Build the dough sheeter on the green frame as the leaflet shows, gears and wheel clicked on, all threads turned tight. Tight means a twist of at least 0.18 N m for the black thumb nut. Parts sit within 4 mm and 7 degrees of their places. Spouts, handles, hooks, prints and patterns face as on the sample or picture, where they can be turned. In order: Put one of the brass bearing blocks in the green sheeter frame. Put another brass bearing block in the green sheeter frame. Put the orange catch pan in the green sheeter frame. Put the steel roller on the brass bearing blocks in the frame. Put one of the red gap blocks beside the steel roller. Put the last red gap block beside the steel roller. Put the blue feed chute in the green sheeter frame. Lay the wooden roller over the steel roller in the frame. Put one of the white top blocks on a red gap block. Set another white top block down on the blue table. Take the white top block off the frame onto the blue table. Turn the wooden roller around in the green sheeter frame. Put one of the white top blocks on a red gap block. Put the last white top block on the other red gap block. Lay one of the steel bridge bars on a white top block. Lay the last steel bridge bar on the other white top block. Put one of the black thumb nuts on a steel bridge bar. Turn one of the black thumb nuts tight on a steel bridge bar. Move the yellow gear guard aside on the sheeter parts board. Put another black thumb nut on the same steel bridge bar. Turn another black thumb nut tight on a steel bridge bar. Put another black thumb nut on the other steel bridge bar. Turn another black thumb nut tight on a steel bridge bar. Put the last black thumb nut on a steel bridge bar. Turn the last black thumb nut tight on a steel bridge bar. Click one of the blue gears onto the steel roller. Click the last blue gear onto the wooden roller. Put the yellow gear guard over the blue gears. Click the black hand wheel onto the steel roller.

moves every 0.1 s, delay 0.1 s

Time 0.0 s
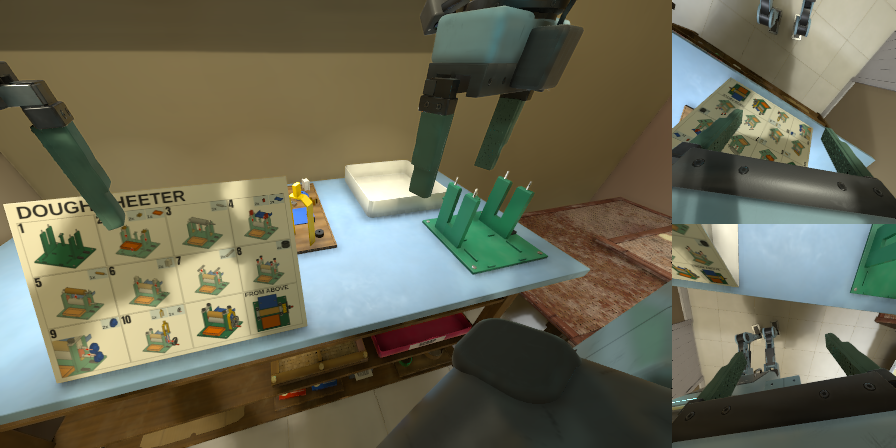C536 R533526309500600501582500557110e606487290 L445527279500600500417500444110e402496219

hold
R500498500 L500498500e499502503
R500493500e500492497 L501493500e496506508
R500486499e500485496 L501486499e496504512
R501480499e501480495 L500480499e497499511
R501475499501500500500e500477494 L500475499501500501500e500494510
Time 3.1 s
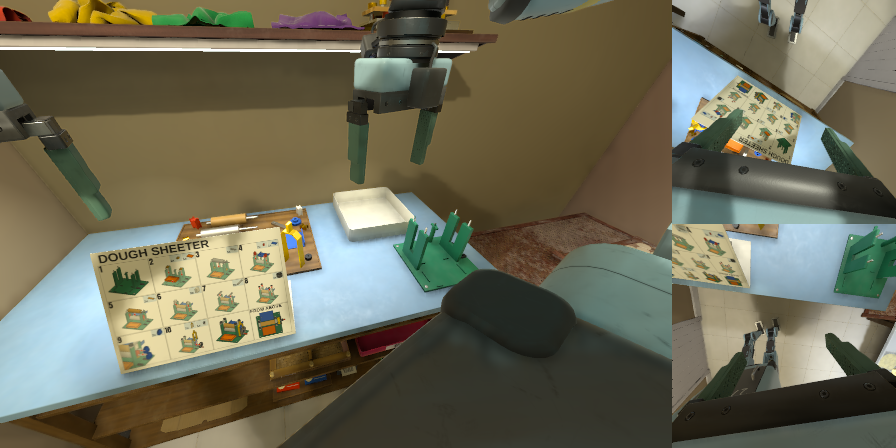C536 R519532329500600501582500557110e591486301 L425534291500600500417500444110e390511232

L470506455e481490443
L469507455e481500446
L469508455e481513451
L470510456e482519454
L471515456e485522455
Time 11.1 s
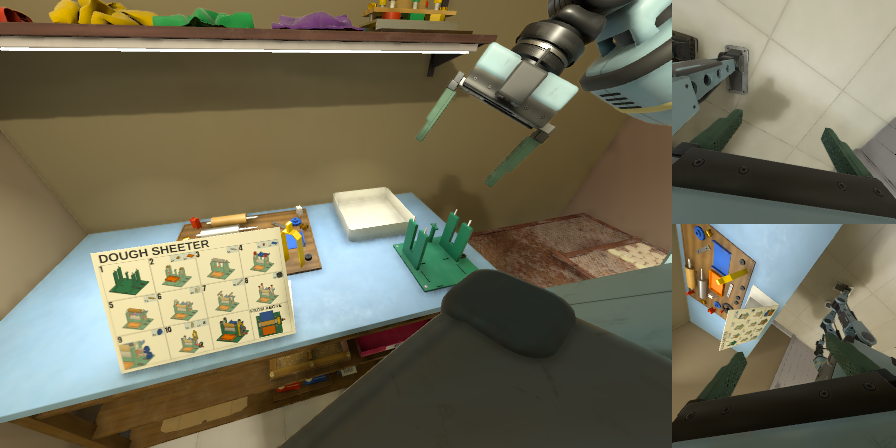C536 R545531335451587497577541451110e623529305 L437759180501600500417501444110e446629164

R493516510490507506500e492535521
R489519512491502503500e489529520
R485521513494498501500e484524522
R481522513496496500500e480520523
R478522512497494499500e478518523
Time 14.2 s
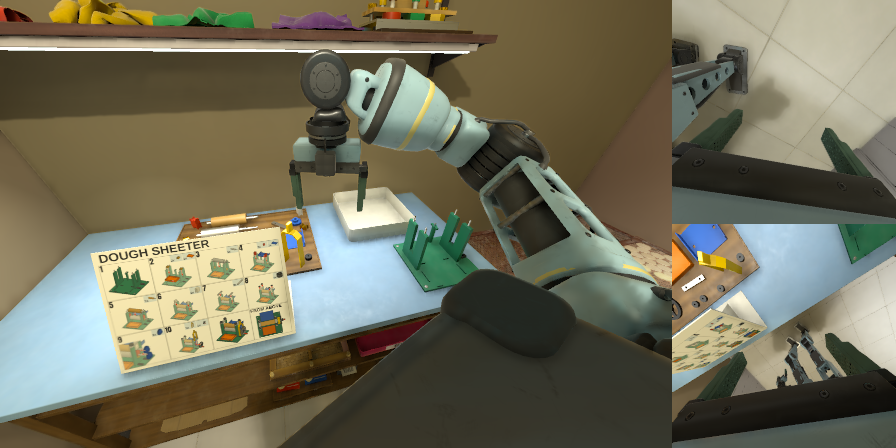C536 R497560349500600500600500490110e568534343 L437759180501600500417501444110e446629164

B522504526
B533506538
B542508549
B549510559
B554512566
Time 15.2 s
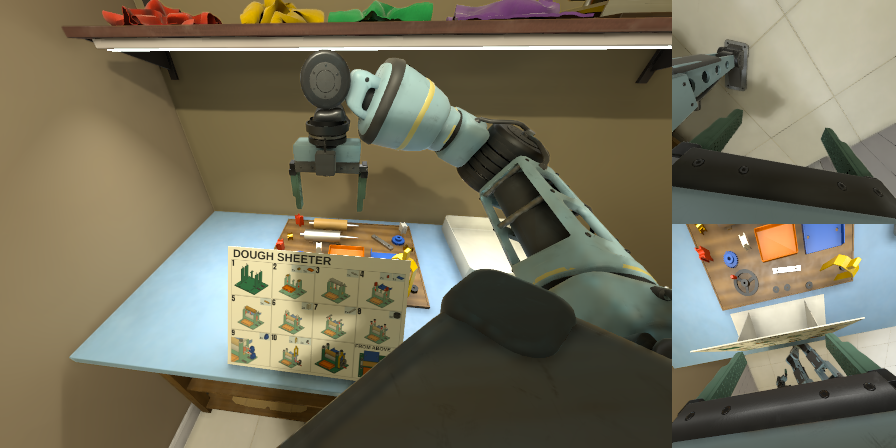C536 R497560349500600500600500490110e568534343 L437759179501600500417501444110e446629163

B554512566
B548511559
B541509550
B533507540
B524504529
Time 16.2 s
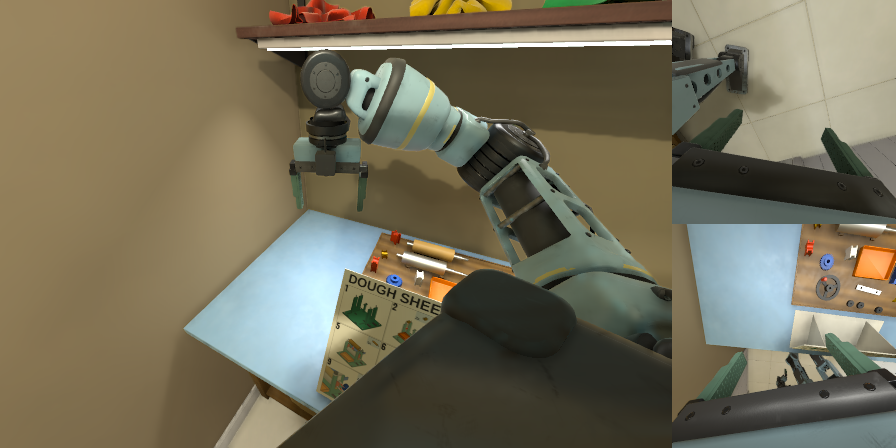C536 R497560349500600500600500490110e568534343 L437759180501600500417501444110e446629164

hold
hold
hold
hold
hold
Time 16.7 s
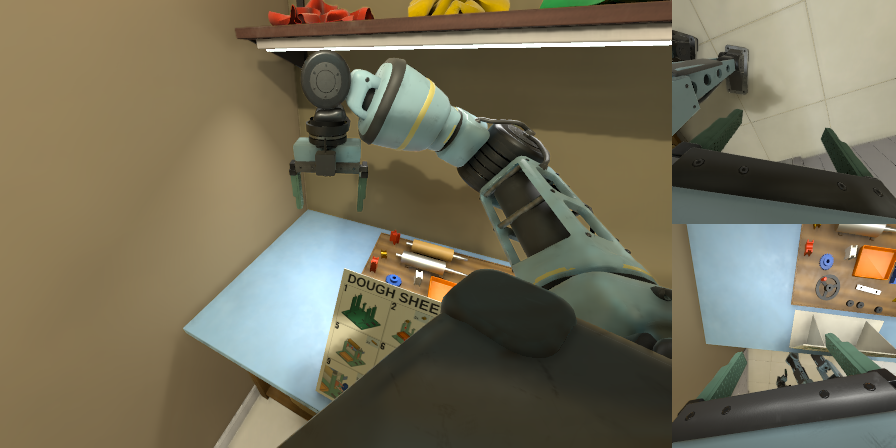C536 R497560349500600500600500490110e568535343 L437759180501600500417501444110e446629164

R503506504e505499499
R508513509e513497497
R515522517e520497495
R520529523e524504495
R523534526
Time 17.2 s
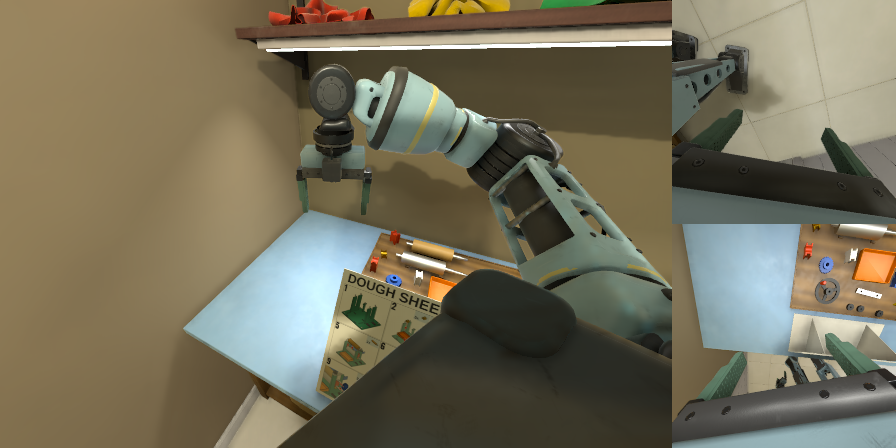C536 R501566353500600500600500490110e573534342 L437759180501600500417501444110e446629164

R523537527500500500460
R523536527500500500460
R524537527500500500460
R524537528500500500460
R524537528500499500460
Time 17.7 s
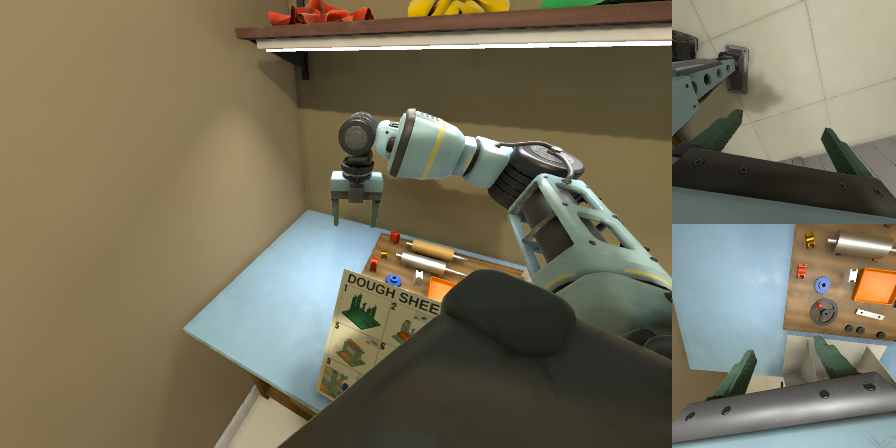C536 R513586368500600500600500490073e584542340 L437759180501600500417501444110e446629164

R524537528501500500473
R524537527501500500500
R524537527e505509498
R524537528e502508499
R523536528
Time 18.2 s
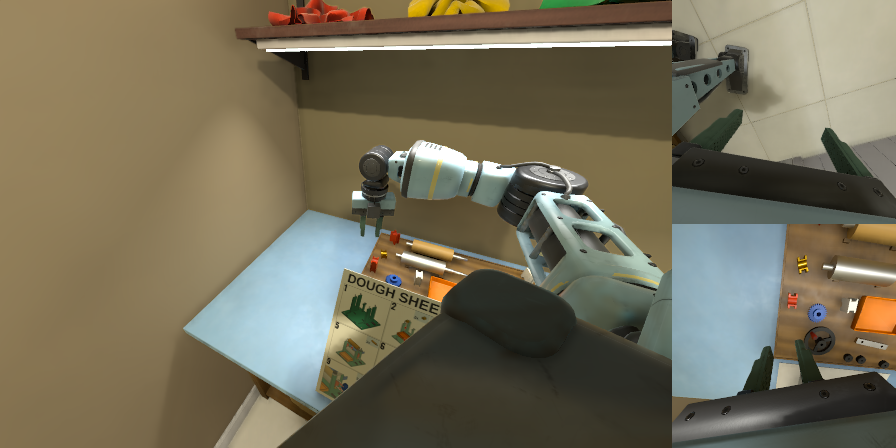C536 R527606383500600500600500491031e589550338 L437759180501600500417501444110e446629164

R523537527
R523538527
R523537527
R520535523
R516532519
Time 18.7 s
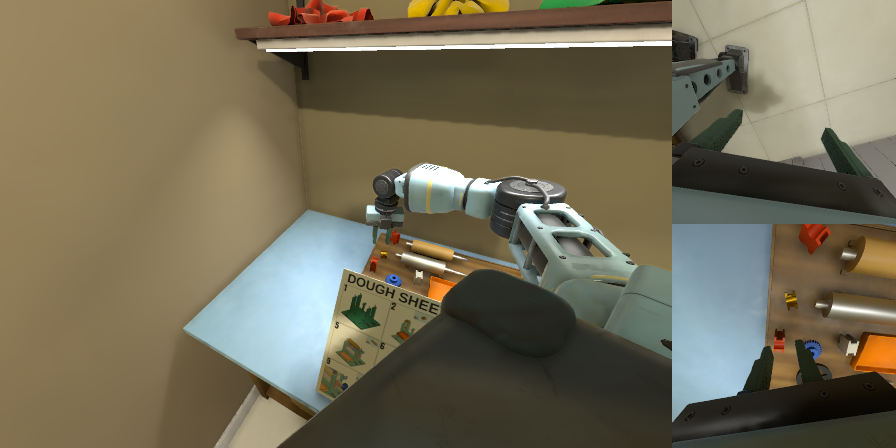C536 R540627399500600500600500491031e586557339 L437759180501600500417501444110e446629164

R509524512
R504516506
R502510502
R500506501
R499503500
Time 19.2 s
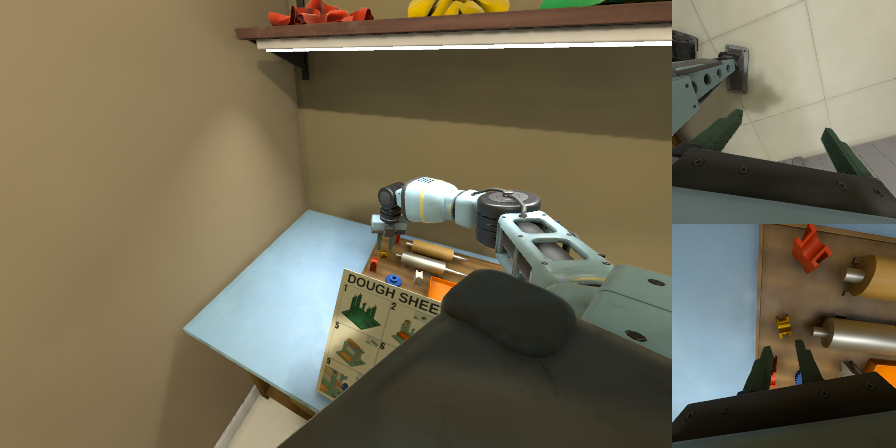C536 R545639404500600500600500491031e581563340 L437759180501600500417501444110e446629164

hold
R500501500
hold
hold
hold
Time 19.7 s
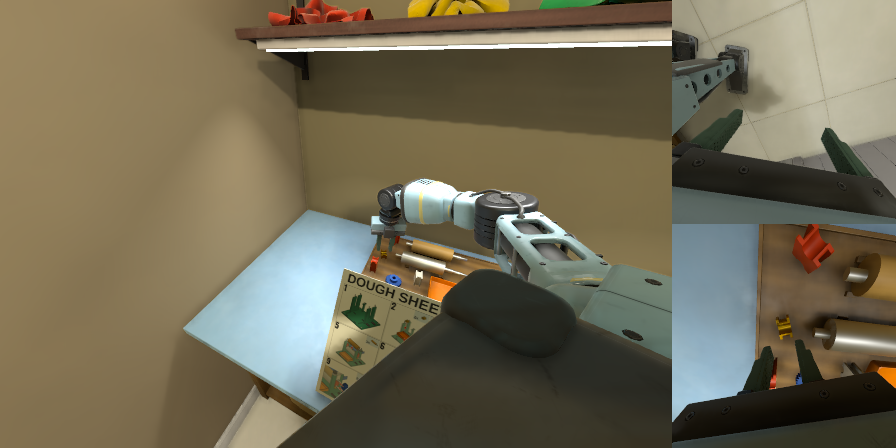C536 R545640405500600500600500491031e581563340 L437759180501600500417501444110e446629164

R502504502
R504509504
R504515505
R503518505e489507502
R502518502e490506502
R501514501e494506501
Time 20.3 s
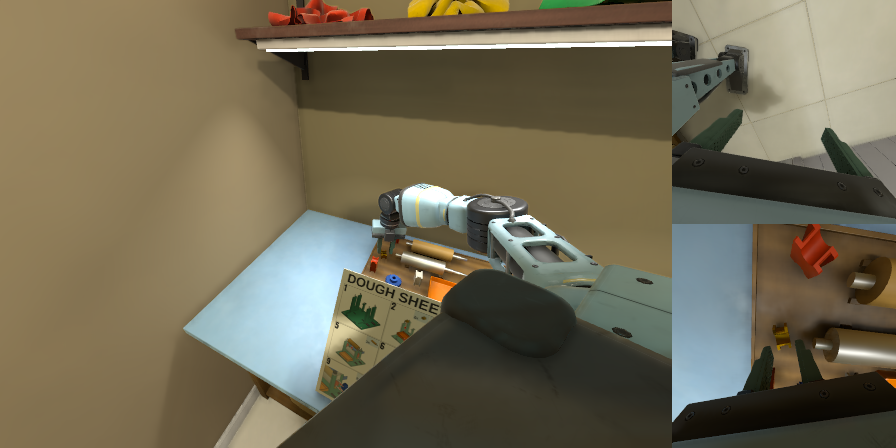C536 R546647407500600500600500491031e577566341 L437759180501600500417501444110e445629164

R500510500
R500507500
hold
hold
hold
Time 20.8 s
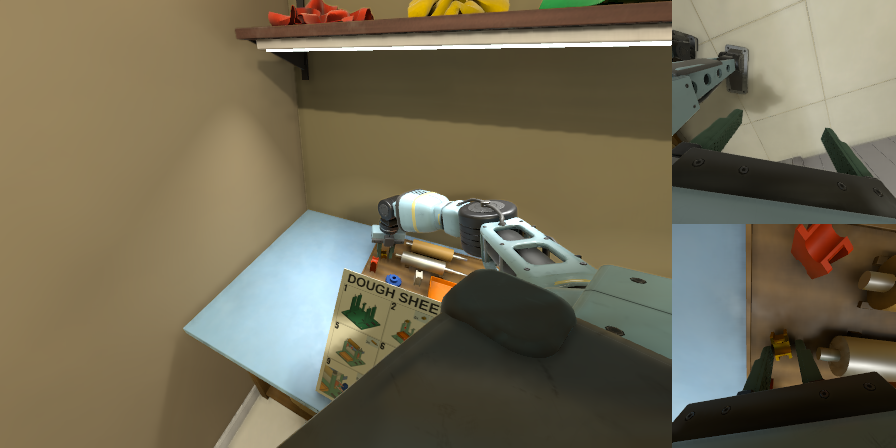C536 R546651407500600500600500491031e575568341 L437759180501600500417501444110e446629164

R500500500500500500483
hold
hold
hold
hold
R500500500500500500493
R500500500500500500504
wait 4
R499492500500499500500
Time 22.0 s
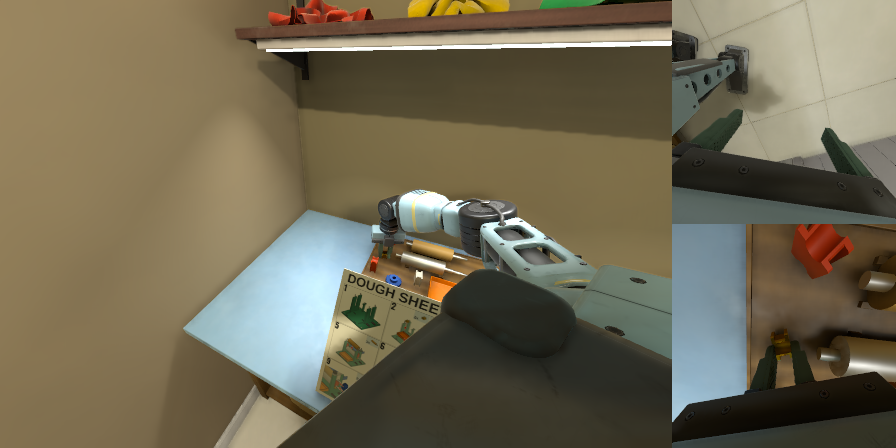C536 R546651407500600500600500491020e575568341 L437759180501600500417501444110e446629164

R498482498500496500500
R492469494500491500500
R485461488499487500500
R480456484499485500500
R478456481499483500500
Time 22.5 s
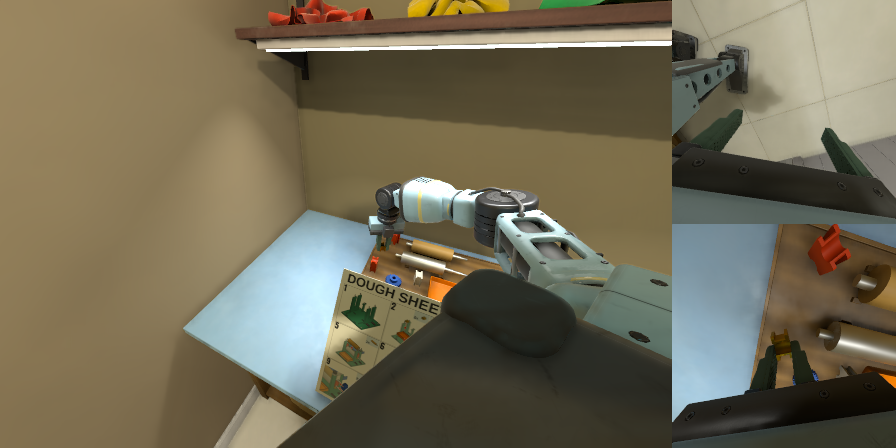C536 R542636403500600500600500506020e581562340 L437759180501600500417501444110e446629164

R477456480500483500500e509480499
R475457480500483500500e504480500
R475457480499483500500
R475457480499483500500
R476459481499484500500
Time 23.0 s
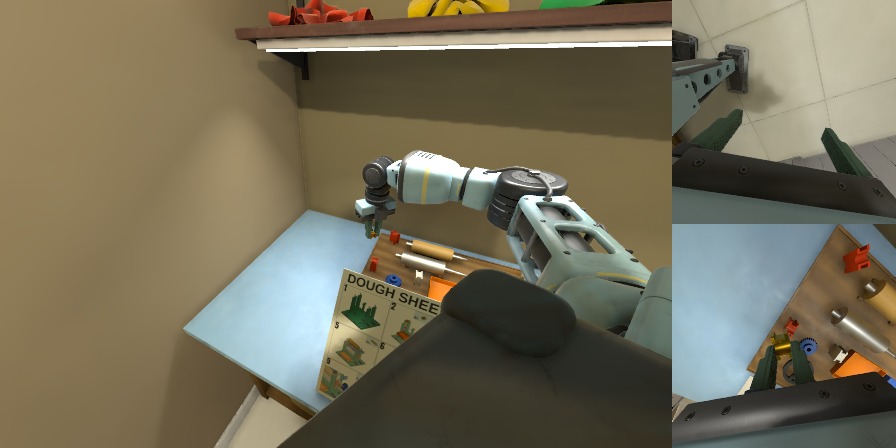C536 R529612392500600500593500538020e585552340 L437759180501600500417501444110e446629164

R479463483499486500500
R484473487500489500500
R490483492500493500500
R495492496
hold
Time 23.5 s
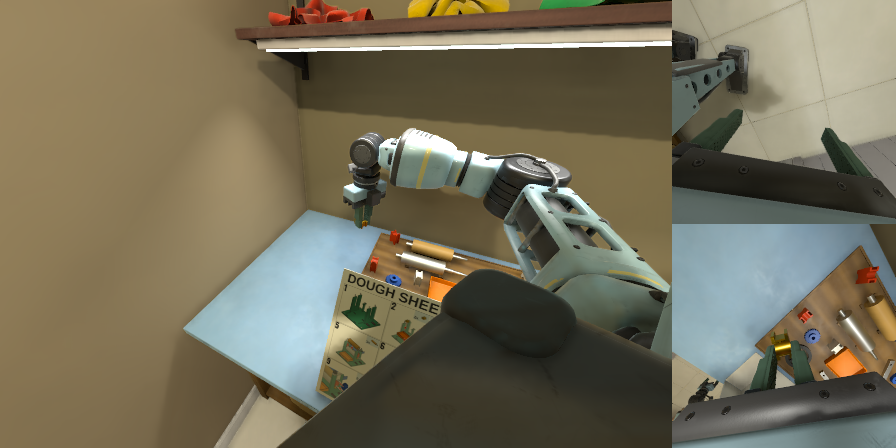C536 R520597385500600500583500556020e583547341 L437759180501600500417501444110e446629164

R500500500
hold
hold
B498499495
B495496487
B492493478
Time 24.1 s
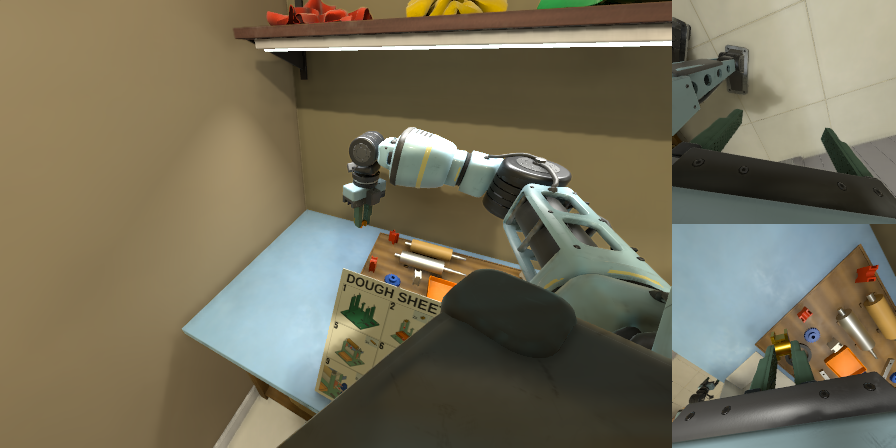C536 R520597385500600500583500556020e582547341 L437759180501600500417501444110e446629164

B488491469
B485488460
B482486452
B480485445
B477483439
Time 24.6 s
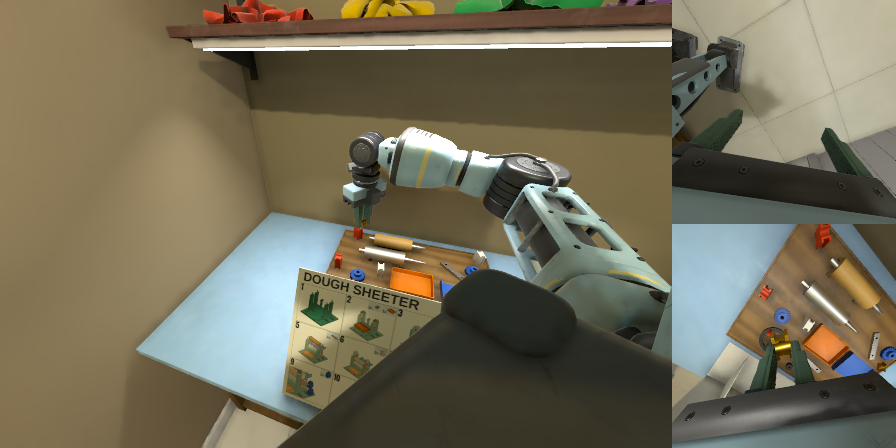C536 R520597385500600500583500556020e579547343 L437759180501600500417501444110e446629163

B475481433
R501499499500499500500 B473480428
B471479425
B470479422
B470479420
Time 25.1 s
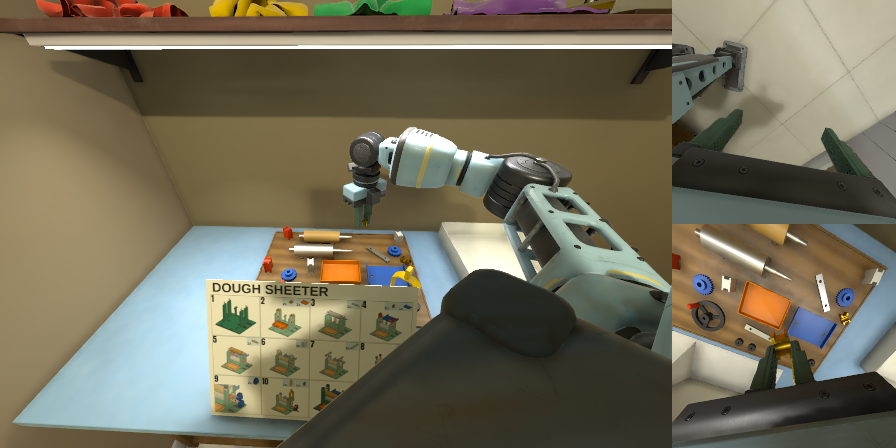C536 R520597385500600500582500557020e577547343 L437759180501600500417501444110e445629162

B469478420
R499500500 B469478420
B470478422
B472479424
B473480428
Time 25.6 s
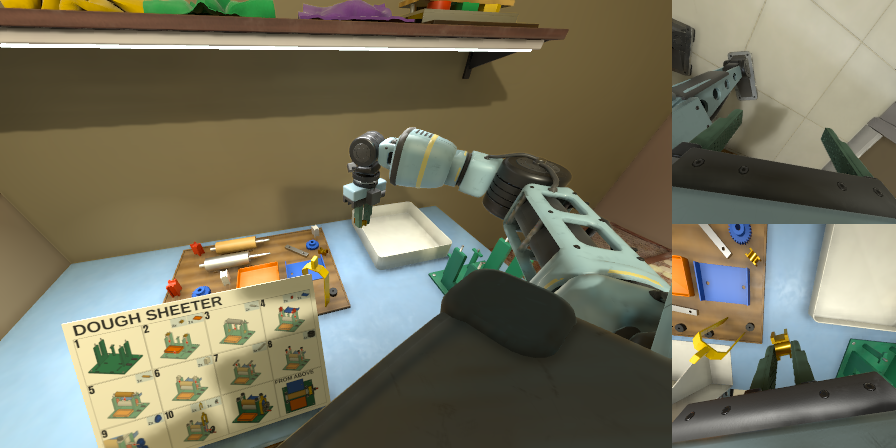C536 R520597385500600500582500557020e577547343 L437759180501600500417501444110e445629163

B475482432
B477483438
B479484444
B481486452
B485488459
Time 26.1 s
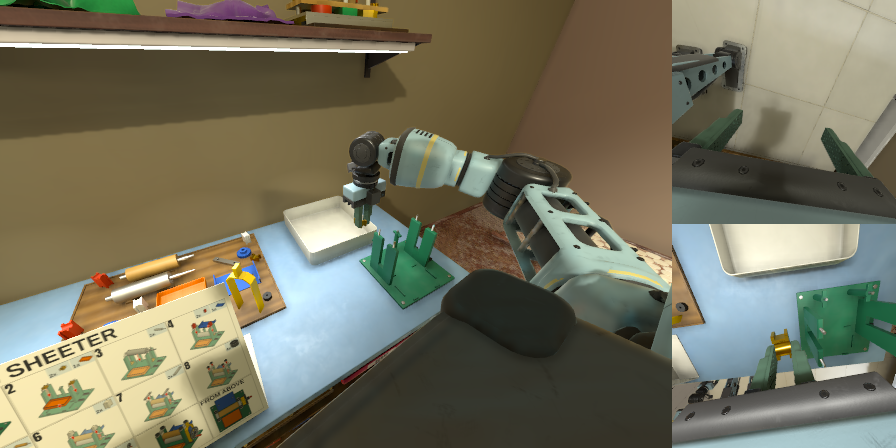C536 R520597385500600500582500557020e582547341 L437759180501600500417501444110e445629164

B488491468
B491493476
B495496485
hold
hold
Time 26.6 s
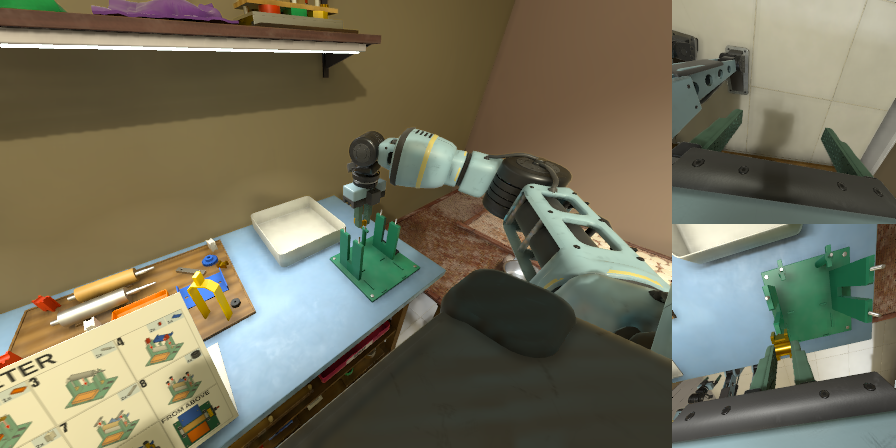C536 R520597385500600500582500557020e581547341 L437759180501600500417501444110e445629164

hold
hold
hold
hold
hold
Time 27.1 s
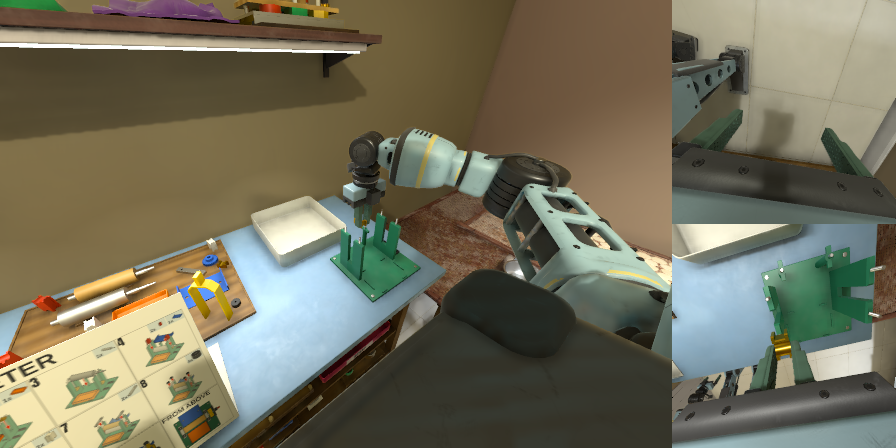C536 R520597385500600500582500557020e582547341 L437759180501600500417501444110e446629164

hold
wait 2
R495504504
R489510507500499500500
R488519508500498500500
R490525507
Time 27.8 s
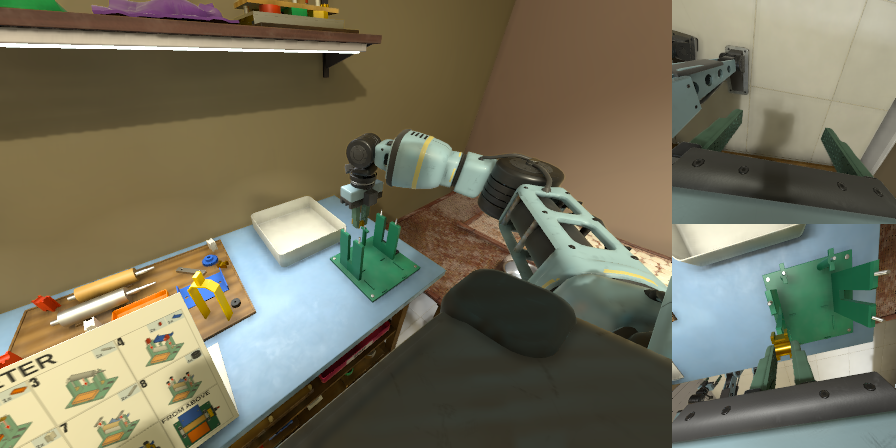C536 R517599386500600499582500557020e579547342 L437759180501600500417501444110e445629164

R495522504
R499514501501499500500
R500508500
R500505500
R500502500
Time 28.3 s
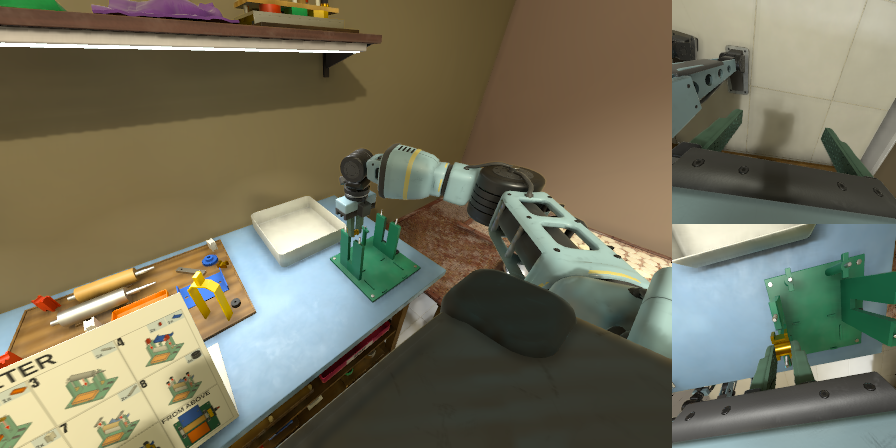C536 R515608388500600500581500559020e576551343 L437759180501600500417501444110e446629164

R500501500
hold
hold
hold
R500501499500500501500
R500503498
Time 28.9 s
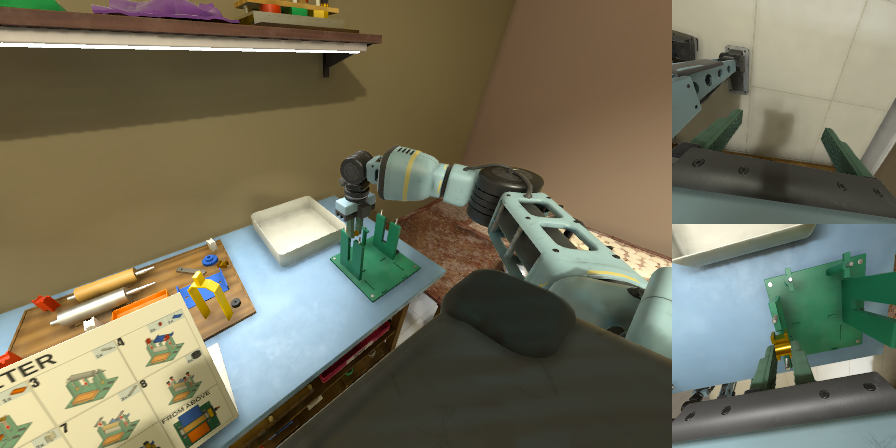C536 R515609388500600500581500559020e576552343 L437759180501600500417501444110e446629164

R500504499500500501500
R499505500
R500505500
R500505500
R500506500
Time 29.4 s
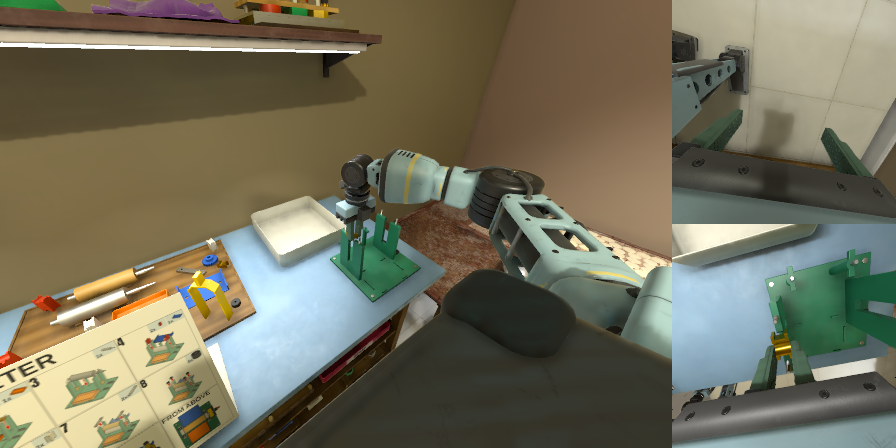C536 R515612388499600500581501559020e577553342 L437759180501600500417501444110e446629164

R500505500
hold
R500500500
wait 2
R500506500500500500508
R500513500
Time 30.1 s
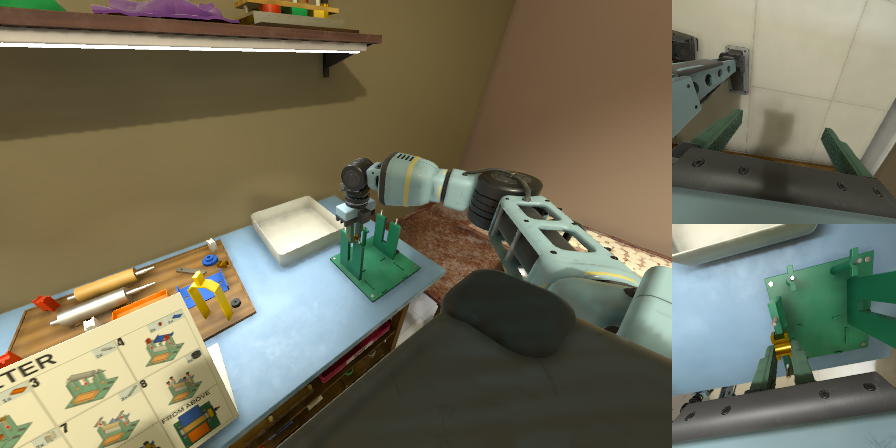C536 R515614388499600500581501559020e577553342 L437759180501600500417501444110e446629164

R500521499503500502500
R500525499506500505500e512506496
R500518500510500508500
R500508499513500510500
R499502499515500511500
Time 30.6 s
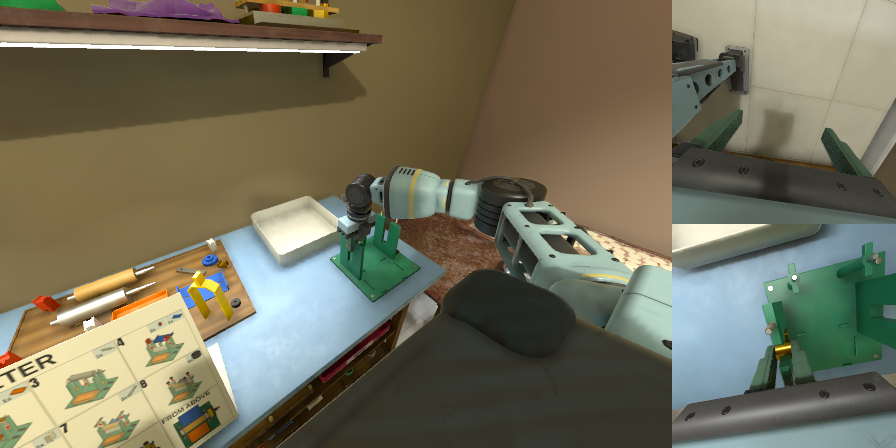C536 R515623388493599509581500558020e582556341 L437759180501600500417501444110e446629164

R500500499515500511500
R500500498514500512500
R500500498514500512500
R499500498515500511500
R499500498515500511500
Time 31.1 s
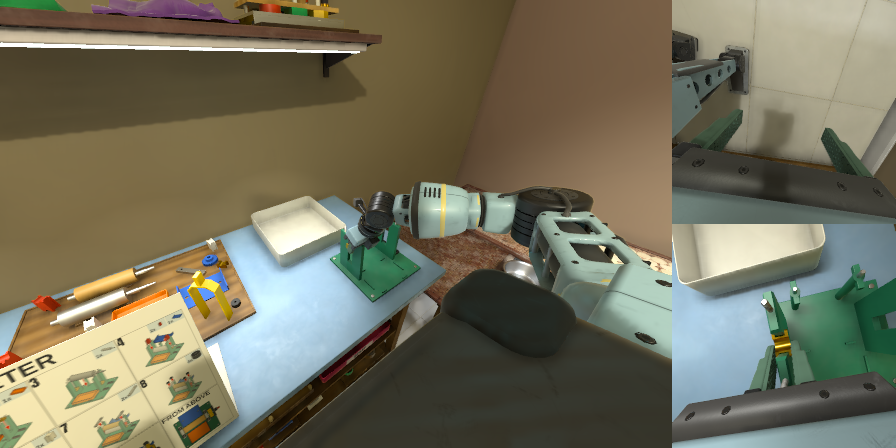C536 R515624388473589537581501558020e596558334 L437759180501600500417501444110e446629164

R499499498514500511500
R499499498514500512500
R499500498515500512500
R499500497515500511500
R499501497514500511500
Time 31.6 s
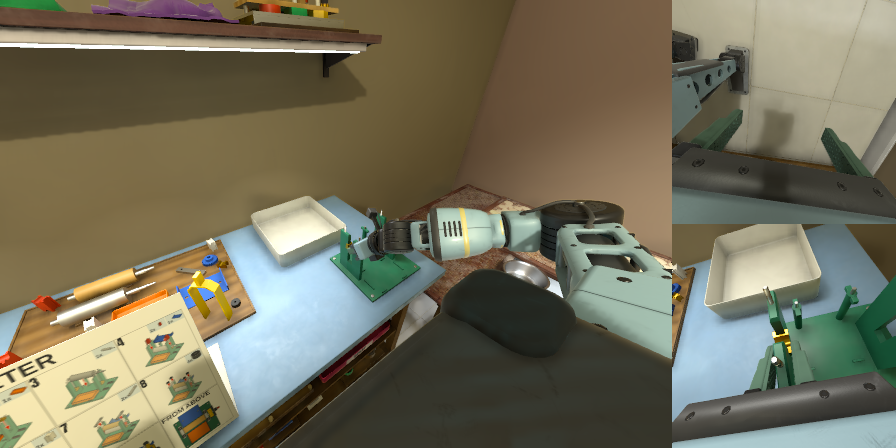C536 R515624389456566561581500558020e605561328 L437759180501600500417501444110e445629164

R498504497514500511500
R498514497511499509500
R498525497507499507500
R498527497
R497522497
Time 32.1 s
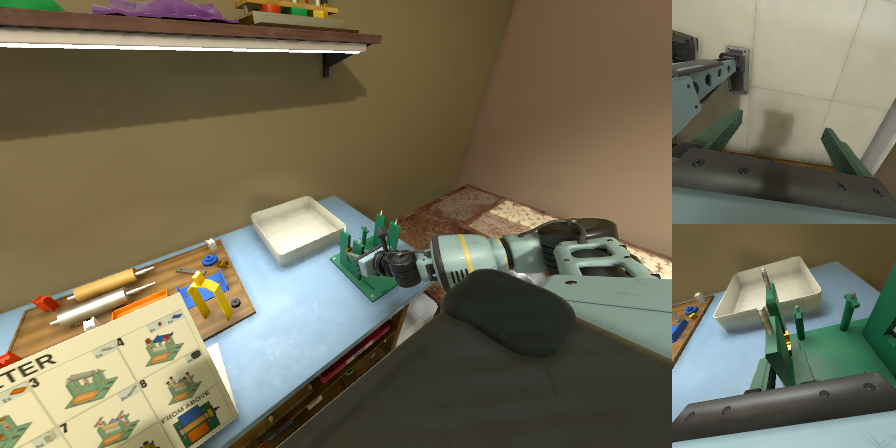C536 R515630389447543573581500558020e606569325 L437759180501600500417501444110e445629164

R497516497
R497513497
R497510497
R497508497
R497509497
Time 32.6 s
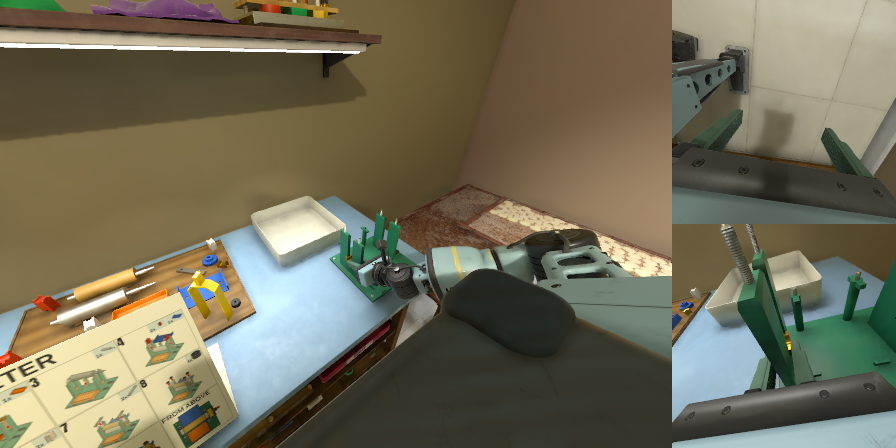C536 R515638389447541574581500558020e604574325 L437759180501600500417501444110e445629164

hold
hold
hold
hold
R500500500500500500500
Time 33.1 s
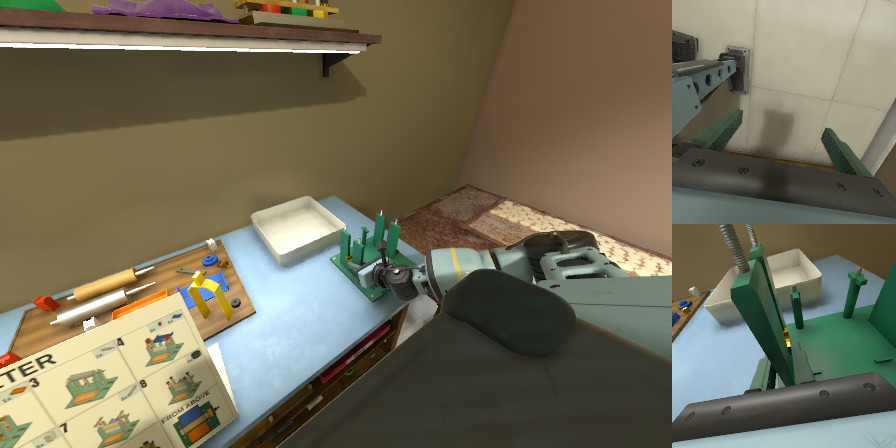C536 R515639389447541574581500558020e604575325 L437759180501600500417501444110e445629164

hold
hold
hold
R500500500
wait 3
R500500500500500500510
R500500500500500500508
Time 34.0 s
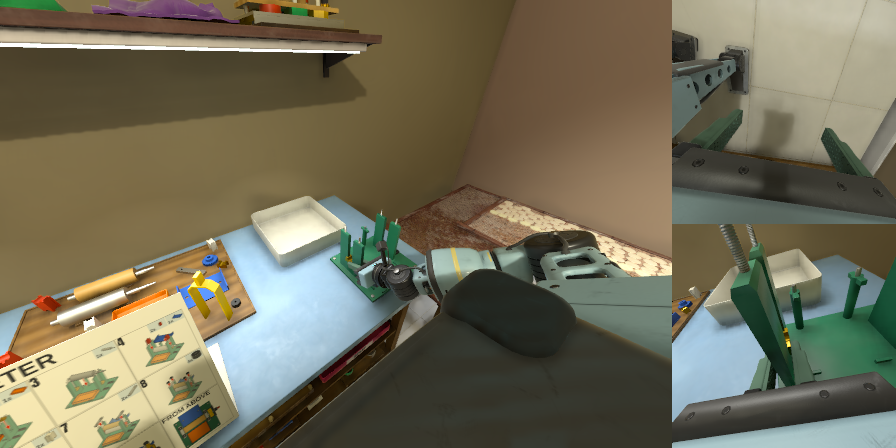C536 R515639389447541574581500558020e604575325 L437759180501600500417501444110e446629164

hold
R499496499
R497489498499499500500
R498476499
R499462500
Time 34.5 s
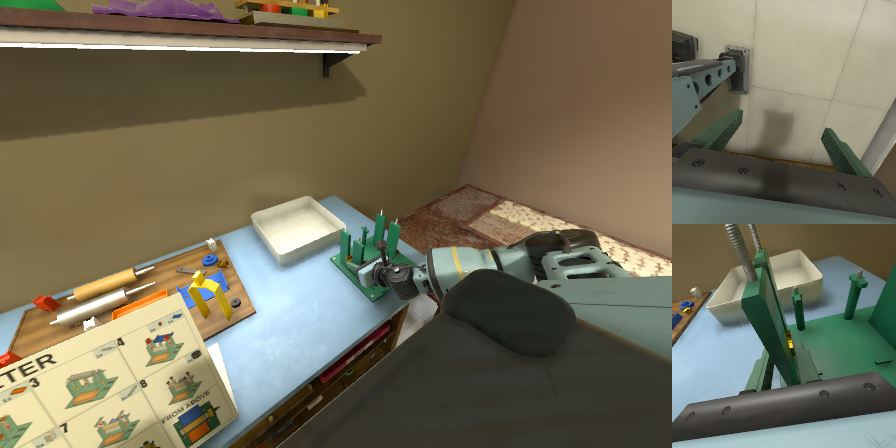C536 R514636388446542573581501559028e606572325 L437759180501600500417501444110e446629164

R500453501
R500448501
R500454501498500497500
R500466502495499493500
R500478502491498490500
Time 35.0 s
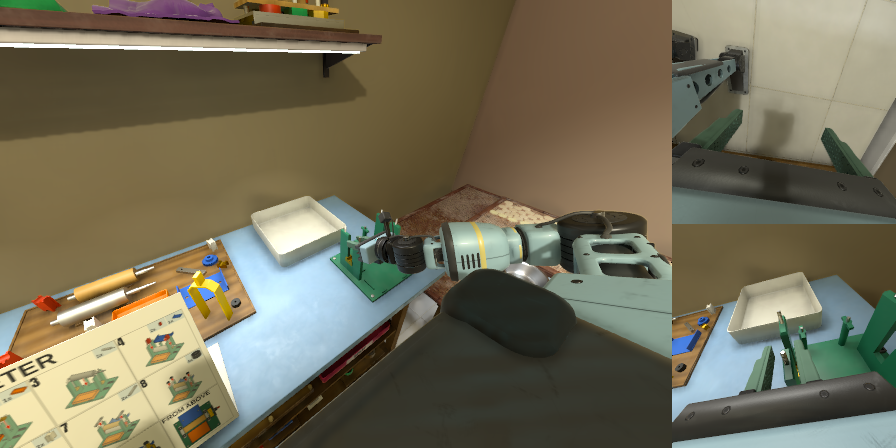C536 R514613389447544573581500559028e611562323 L437759180501600500417501444110e445629164

R501484502489498488500
R500487503488497486500
R500488504488496486500
R500488504488496487500
R500489504488496488500
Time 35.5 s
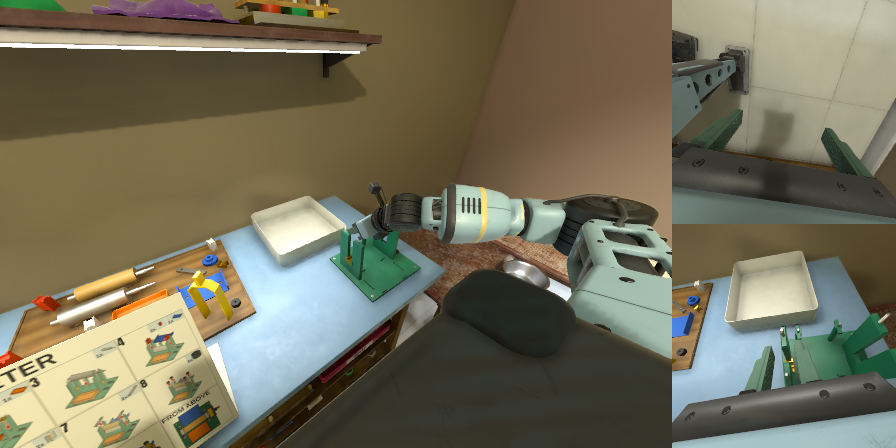C536 R515603390457568560577494563028e608557326 L437759180501600500417501444110e446629164

R500491503491497490500
R500494502494498493500
R500497501497499496500
hold
hold
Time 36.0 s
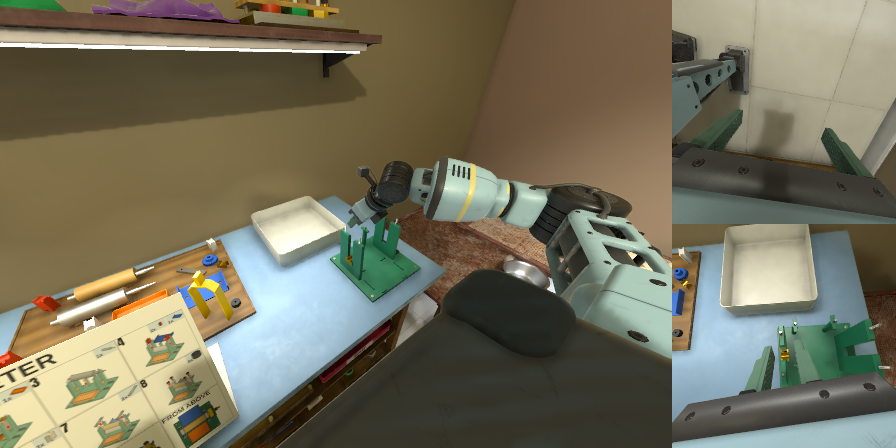C536 R515599391466582546573492568028e602555331 L437759180501600500417501444110e446629164

R500500500 B500500501
B503500508
B507500520
R499501501499500500500 B512501534
B516501547
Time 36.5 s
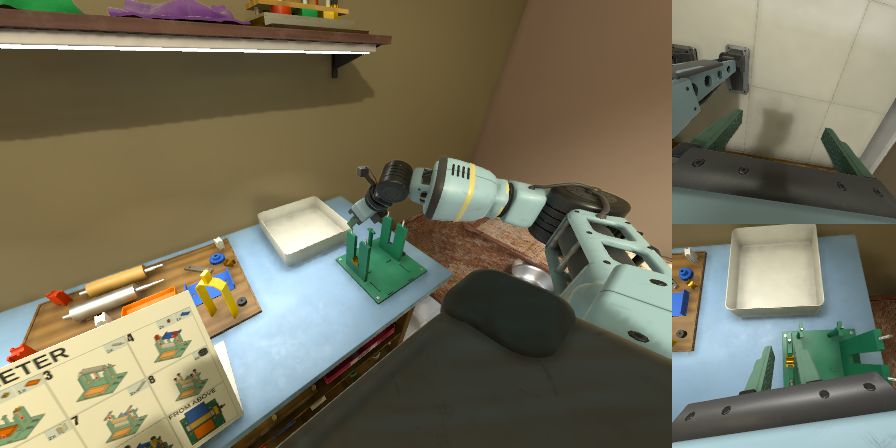C536 R515599391466582546573492568028e603555330 L437759180501600500417501444110e445629165

B520501558
B522502566
B524502571
R499500500 B524502573
B524502572
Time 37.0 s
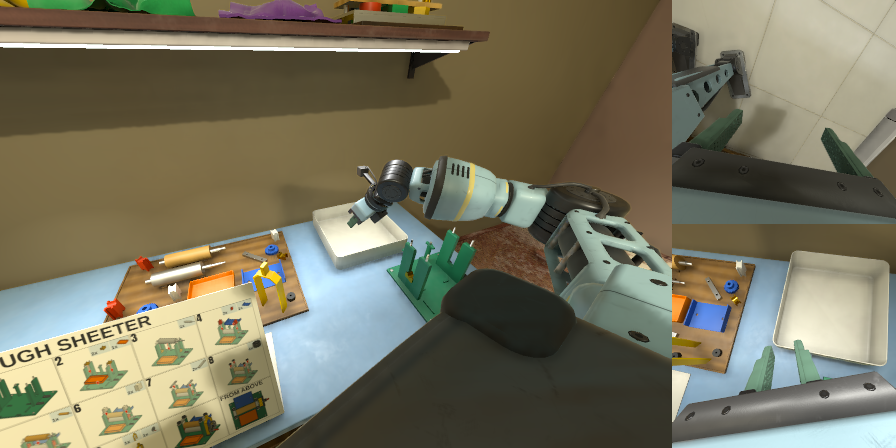C536 R515599391466582546573492568028e605555327 L437759180501600500417501444110e445629165

B522502567
B520502560
B517501550
B513501538
B508501525
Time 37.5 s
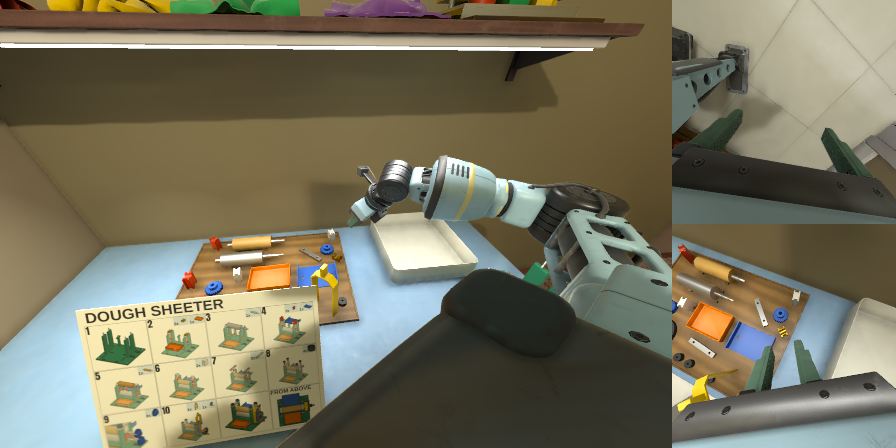C536 R515599391466582546573492568028e604555329 L437759180501600500417501444110e445629164

B503500511
hold
hold
hold
hold
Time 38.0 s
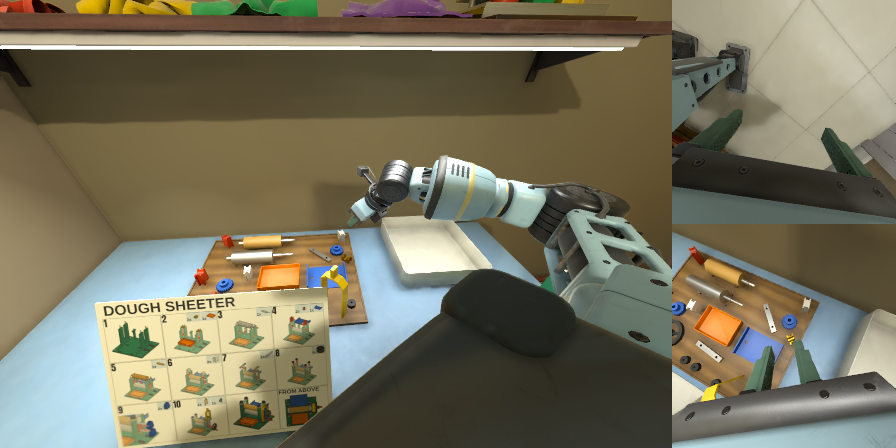C536 R515599391466582546573492568028e601555331 L437759180501600500417501444110e445629164

R499507502498499498500
R500515505496499496500
R500526508492498492500
R498535511489496490500
R498540513488496488500
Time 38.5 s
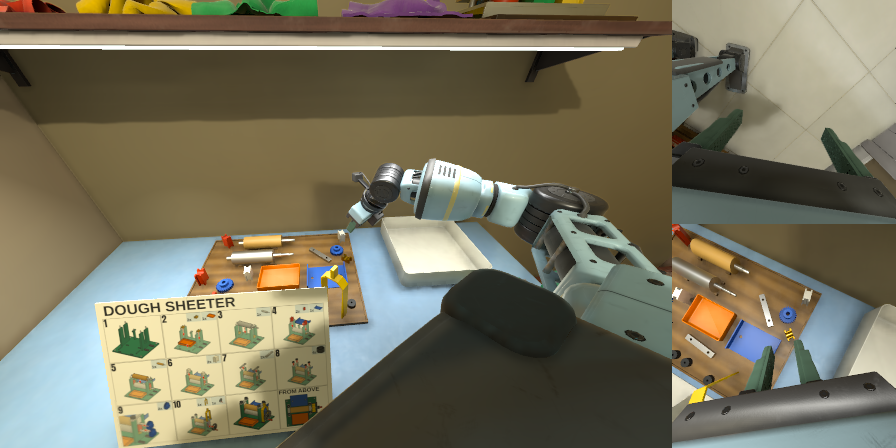C536 R514607394472589537570492571028e597557334 L437759180501600500417501444110e445629164

R499542513488496488500
R499542513487495488500
R499541512487495488500
R499538511488496489500
R500534509489496490500e455510507
